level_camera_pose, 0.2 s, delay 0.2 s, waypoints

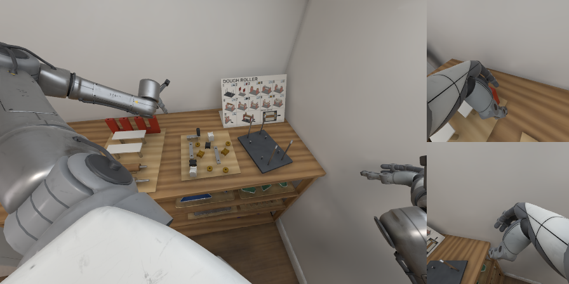R 466 381 240, -11 70 70, 99 1 15, 50, tips 13 18 134, 25 84 135, 6 84 136, -11 84 132. L -279 490 697, 24 92 32, 82 -1 -58, 34, tips 13 -16 134, 16 -86 136, 7 -47 80, -11 -44 71. Base. Head 36 47. Camera 690, 0 73 68, 100 0 0
R616595310489570570599501515050t500500500i500500500m500500500r500500500 L430622424524592532582499442034t500500500i500500500m500500500r500500500 B500500500 E500500

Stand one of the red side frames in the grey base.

Rm500499500 L405627427504597525599499486034m500500499 E499500
